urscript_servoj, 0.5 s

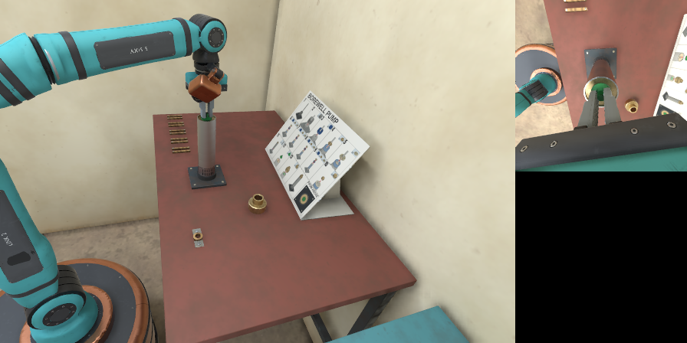R joints -39 -6 90 0 96 103, 472 333 250, 0 0 -100, 90 44 0, 11. Camera 559 -475 624, 9 81 -58, 99 -4 11
servoj([-0.6812, -0.1000, 1.5715, -0.0011, 1.6681, 1.7965])
rq_move(230)

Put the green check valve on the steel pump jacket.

servoj([-0.6805, -0.0991, 1.5721, -0.0011, 1.6683, 1.7958])
rq_move(192)
